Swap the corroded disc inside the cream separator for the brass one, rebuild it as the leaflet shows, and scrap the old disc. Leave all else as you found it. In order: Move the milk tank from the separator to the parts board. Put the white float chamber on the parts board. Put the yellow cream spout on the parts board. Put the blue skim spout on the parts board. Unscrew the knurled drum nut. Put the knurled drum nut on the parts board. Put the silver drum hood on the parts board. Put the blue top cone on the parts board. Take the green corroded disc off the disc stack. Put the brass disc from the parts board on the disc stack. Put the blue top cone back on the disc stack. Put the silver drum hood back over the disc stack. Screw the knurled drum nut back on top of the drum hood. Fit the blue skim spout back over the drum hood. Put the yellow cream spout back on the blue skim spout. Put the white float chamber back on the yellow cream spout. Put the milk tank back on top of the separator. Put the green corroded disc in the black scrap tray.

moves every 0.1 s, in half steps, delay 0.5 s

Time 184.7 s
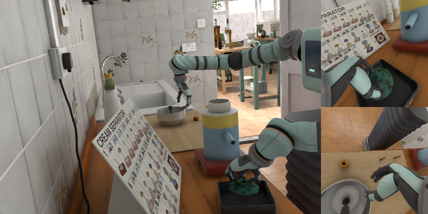C514 R517597646464586536558551436034t513516604i520563606m505562605e589550646 L548611455514593534595497469018t513482591i514441592m505462553e632563408

R502500499
R503512497
R502526495
R503534497
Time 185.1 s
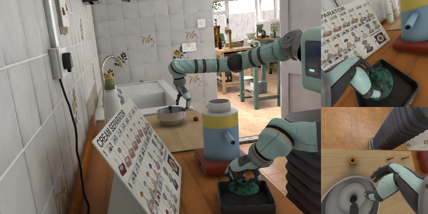C514 R516601650462585537560553440034t513516604i520563606m505562605e588552645 L548611455514593534595497469018t513482591i514441592m505462553e632563408

R504538499
R502540499 Lt502490496i502511496
R502540499t500502501i500497500m500497500
R502534499t500505501i500494500m500495500
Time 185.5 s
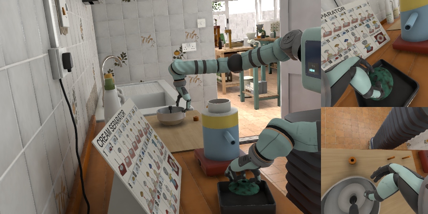C514 R516603649462585537560553440034t513516604i520563606m505562605e588552645 L548611455514593534595497469018t513482591i514441592m505462553e632563408

R502526499t500505500m500495500
R504514499t500506500i500494500m500494500
Rt500506500i500494500m500495500
R503496501i500494500m500494500
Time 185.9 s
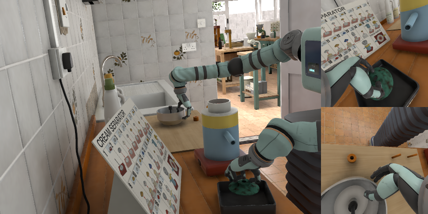C514 R516612649462585537560553440034t513516604i520563606m505562605e588557643 L548611455514593534595497469018t514482591i514441592m505462553e632563408

R503496501t500505500i500494500m500494500
Rt500505500i500494500m500494500
Rt500501500i500494500m500494500
Ri499494500m500494500
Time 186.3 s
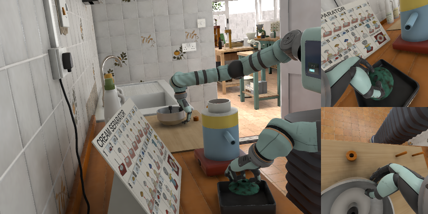C514 R516618649462585537560553440022t513521605i520556606m505556606e588559641 L548611455514593534595497469018t514482591i514441592m505462553e632563408

Ri499493500m500494500
Rt500504499i499498499m500499499
Rt500511497i499497498m500498498
Rt501516495i499495497m500496496
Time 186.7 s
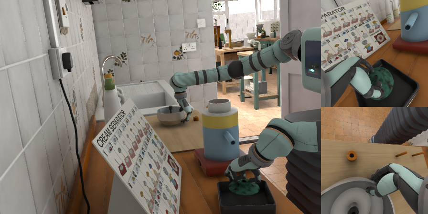C514 R516617649462585537560553440010t513527605i521549606m505549606e588559641 L548611455514593534595497469018t514482591i514441592m505462553e632563408

Rt501515495i499494496m499494496
Ri498492496m499492496
hold
Rt502510497
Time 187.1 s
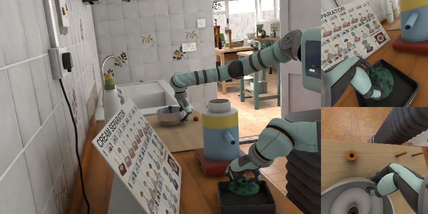C514 R516617649462585537560553440005t513527605i520544606m505545606e588559641 L548611455514593534595497469018t514482591i514441592m505462553e632563408

Ri498491496
hold
hold
hold
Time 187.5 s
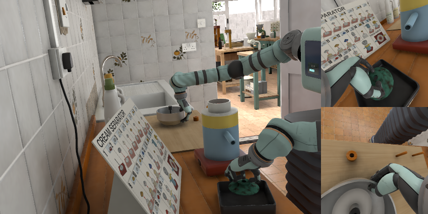C514 R516618649463585537560553440000t512533603i520544605m505545605e588559641 L547611455514593534595497469018t514482591i514441592m505462553e632563408

R503494497
hold
hold
hold
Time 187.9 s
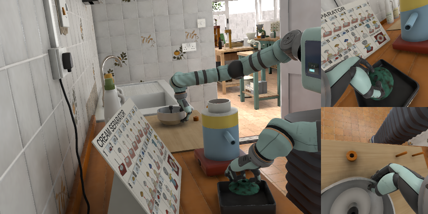C514 R516618649463585537560553440000t513533603i520544605m505544605e588559641 L548611455514593534595497469018t514482591i514441592m505462553e632563408

R504480494
R507464485
R511458468501502502500
R518456446
R524452429500502500500
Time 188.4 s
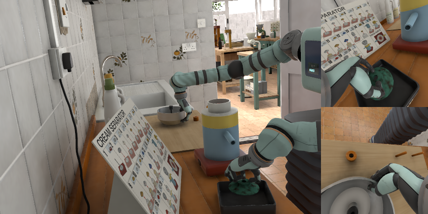C514 R516618649463585537561553440000t513533603i520544605m505544605e588559641 L548611455514593534595497469018t514482591i514441592m505462553e632563408

R526448415
R527446408499502498500
R527446407
R527446408499502498500
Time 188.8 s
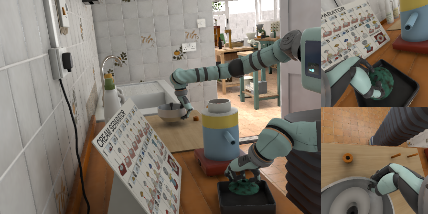C514 R517612645462585537560553440000t513533603i520544605m505544605e589558644 L547611455514593534595497469018t514482591i514441592m505462553e632563408

R529446408
R529446408499502498500
R529446408497504499500
R529446406
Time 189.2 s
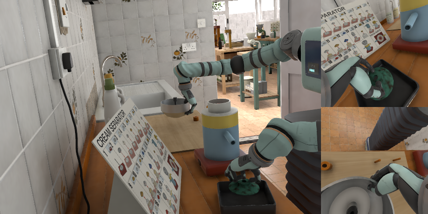C514 R522602628463585538559553439000t513533603i520544605m505544605e591554646 L548611455514593534595497469018t514482591i514441592m505462553e632563408

R527444407
R527444408499502498500e461474459
R529446408
R529446406500502500500
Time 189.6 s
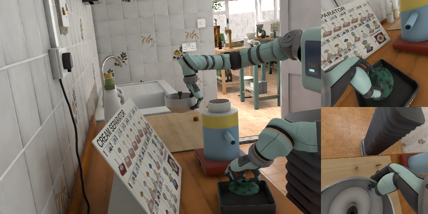C514 R528591608465585539559552439000t513533603i520544605m505544605e586548644 L548611455514593534595497469018t514482591i514441592m505462553e632563408

R529444408t501509497i497490495
R528446410498502501500
R528446410497504499500
R527446408
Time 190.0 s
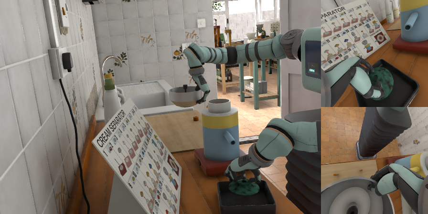C514 R534580588466586538558551437000t513533603i520544605m505544605e579541638 L548611455514593534595497469018t514482591i514441592m505462553e632563408

R529450408e472468427
R531456407500502500500e476474419
R530464405e482474417
R530474403498502501500
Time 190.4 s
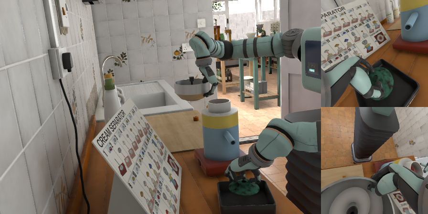C514 R539569567467586539557551436000t513533603i520544605m505544605e571533626 L548611455514593534595497469018t514482591i514441592m505462553e632563408

R532484403497502499500
R532492403
R529496408498502501500
R525496424
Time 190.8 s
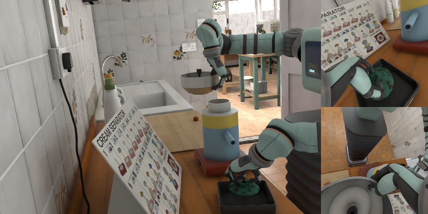C514 R545559547468586539557550435000t513533603i520544605m505544605e564525610 L548611455514593534595497469018t514482591i514441592m505462553e632563408

R519498444498502501500
R513506465
R507514485
R503508497
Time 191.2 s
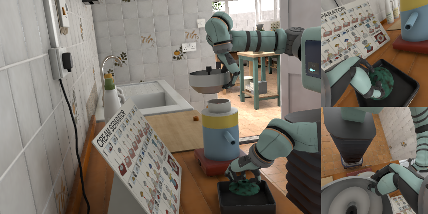C514 R552555524470587539556550434000t513533603i520544605m505544605e562520590 L548611454514593535595497469018t514482591i514441592m505462553e632563408

R503500501
hold
hold
R503496503501500502500
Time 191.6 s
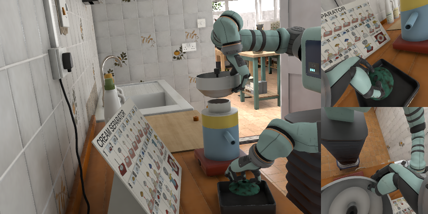C514 R556556510471587540555549433000t513533603i520544605m505544605e564520578 L548611454514593535595497469018t514482591i514441592m505462553e632563408

hold
R502500506
R500508506503500503500
R498514507505500502500
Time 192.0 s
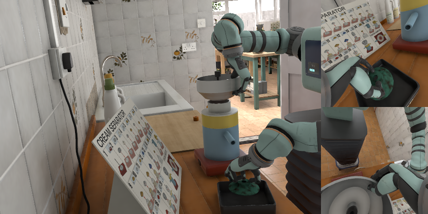C514 R556558509471587539555549433000t513533603i520544605m505544605e564521577 L547611455514593535595497469018t514482591i514441592m505462553e632563408

R502514506
R503510503
hold
hold
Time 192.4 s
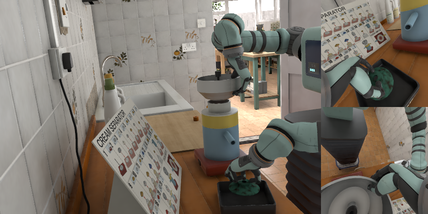C514 R556558510470587539555549433000t513533603i520544605m505544605e564521577 L548611454514593535595497469018t514482591i514441592m505462553e632563408

hold
hold
Rt500508497i497489495
R502498506
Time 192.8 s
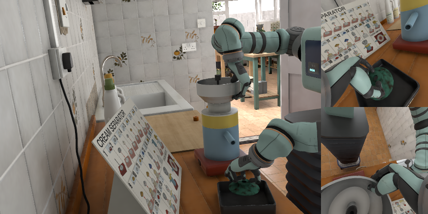C514 R555562510470586541555551434000t513533603i520544605m505544605e563523577 L548611454514593535595497469018t514482591i514441592m505462553e632563408

hold
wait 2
R503502503t500504499i498495498m500496498e500512500
R503506503t500500501i499500500m500499500
R501504504t500499500i500501500m500501500
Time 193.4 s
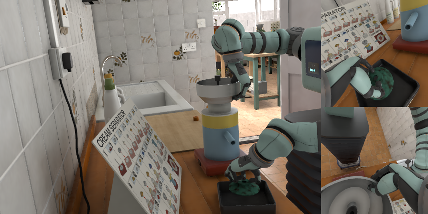C514 R555562510470586541555551434000t513533603i520544605m505544605e563523577 L548611454514593535595497469018t514482591i514441592m505462553e632563408

Rt500499500i501502500m500502500
Rt500498499i501502500m500503500
R501498504t500498500i500503500m500504500
R501496504t500490500i500511500m500511500
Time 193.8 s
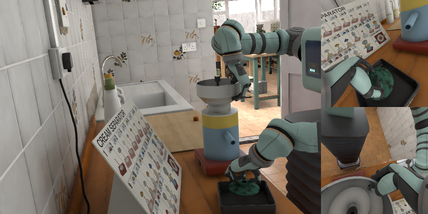C514 R556563511470586541555551433000t513532603i520544605m505544605e563524578 L548611454514593535595497469018t514482591i514441592m505462553e632563408

R503494503t500482500i500516500m500515500
R503492501t500482500
R503488501t500492500m500508500
R503474503t500500501
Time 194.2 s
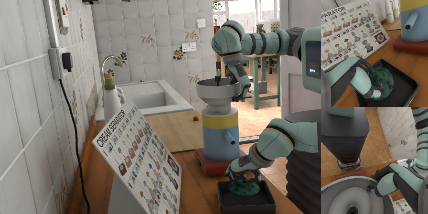C514 R555563511470586541555551434004t513529604i521546605m505546605e563525577 L548611454514593535595497469018t514482591i514441592m505462553e632563408

R504458505
R501442504
R501432504t500502500
R503428503
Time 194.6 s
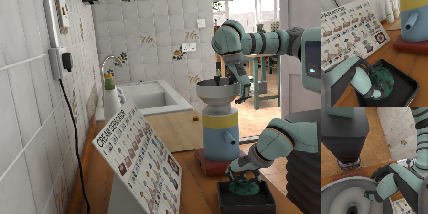C514 R555562511469586541555551434035t512513604i521561605m505560605e563524577 L548611454514593535595497469018t514482591i514441592m505462553e632563408

R507430502
R523436504
R541444508
R567458513
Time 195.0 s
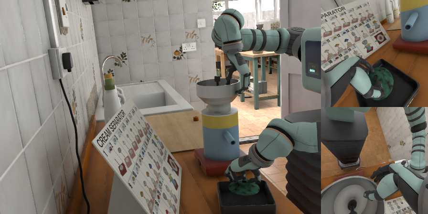C514 R555552511469586541555551434035t513515605i521562605m505562605e564518577 L548611455514593535595497469018t514482591i514441592m505462553e632563408

R587468516
R596474515e508474510
R591476515e508476505
R573482511
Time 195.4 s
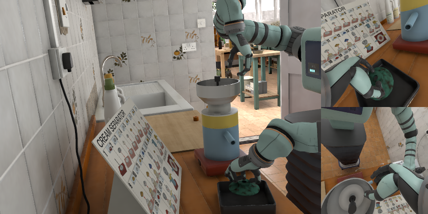C514 R558538511469586541555551434034t513516605i521562605m505562605e566507576 L548611454514593535595497469018t514482591i514441592m505462553e632563408

R550488507
R526492505
hold
hold
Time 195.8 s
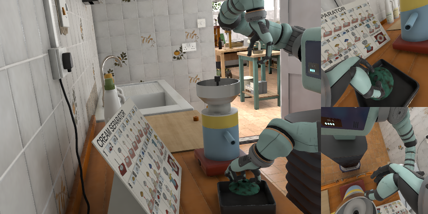C514 R577532513469586541554551434034t513516605i521563605m505562605e569499579 L548611455514593535595497469018t514482591i514441592m505462553e632563408

hold
L501502502497500497500
L501508502495500493500
L501516504
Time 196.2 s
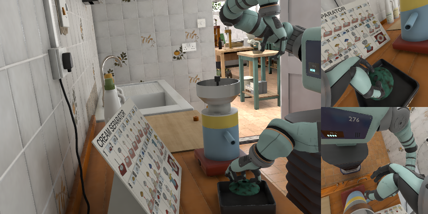C514 R585530514469586541555551434034t513516605i521563605m505562605e570495580 L548611454514593535595497469018t514482591i514441592m505462553e632563408

L503526503
L503528501497500499500
R503498503 L503526501
L501522502
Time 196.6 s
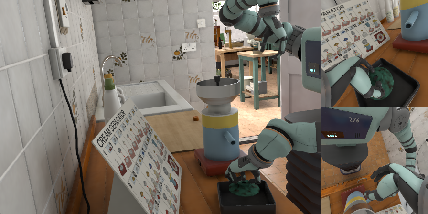C514 R585530514469586541555551434034t513516605i521563605m505562605e570495580 L547612454516593533595495469018t514482591i514441592m505462553e632563408

L501518502
L503508503
L503500503
hold
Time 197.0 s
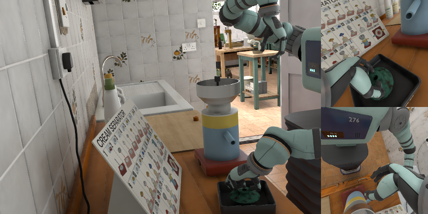C514 R585530514469586541555551434034t513516605i521563605m505562605e570495580 L548618454518593532595493469018t514482591i514441592m505462553e630565409

hold
L501500502t500492497i501509496
L501504502t500497499i500503499
Lt500501500i500499500
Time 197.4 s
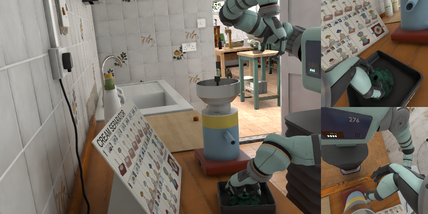C514 R585530514469586541555551434034t513516605i521563605m505562605e570495580 L548622454518593532595493469018t514482591i514441592m505462553e630567411

Lt500502500
L503494501t500503500i500498500
L503488501t500503500i500497500
L503474503t499505500i499493500m500500501
L501460504t498505500m500501505
